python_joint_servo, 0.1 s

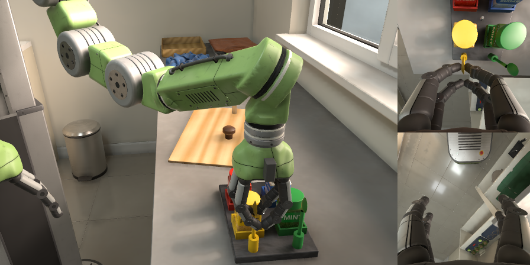R joints -23 -42 92 67 73 -163 7, 383 -68 137, 0 0 -100, 0 100 0, 126, tips 18 -74 147, 18 74 147, -18 74 147, -18 -74 147. L joints 7 27 41 42 55 -141 -79, 622 268 117, 0 0 -100, 59 81 0, 3, tips 18 7 146, 18 -12 147, -18 -6 146, -18 8 146. Torso joints 747. Base. Camera 900 -95 508, -68 57 -46, 65 76 -2
right.servo_j([-0.407, -0.730, 1.612, 1.176, 1.280, -2.846, 0.116])
right.gripper.move(0.126)
right.move_thumb(0.018, -0.074, 0.147)
right.move_index(0.018, 0.074, 0.147)
right.move_middle(-0.018, 0.074, 0.147)
right.move_ring(-0.018, -0.074, 0.147)
left.servo_j([0.128, 0.464, 0.711, 0.741, 0.955, -2.464, -1.371])
left.gripper.move(0.003)
left.move_thumb(0.018, 0.007, 0.146)
left.move_index(0.018, -0.012, 0.147)
left.move_middle(-0.018, -0.006, 0.146)
left.move_ring(-0.018, 0.008, 0.146)
torso.move(0.747)
base.move(0.000, 0.000, 0.000)

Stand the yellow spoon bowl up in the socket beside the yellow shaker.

right.servo_j([-0.407, -0.731, 1.613, 1.176, 1.280, -2.846, 0.117])
left.servo_j([0.130, 0.461, 0.723, 0.737, 0.964, -2.474, -1.365])
left.gripper.move(0.004)
left.move_thumb(0.018, 0.008, 0.145)
left.move_index(0.018, -0.014, 0.146)
left.move_middle(-0.018, -0.007, 0.145)
left.move_ring(-0.018, 0.009, 0.145)
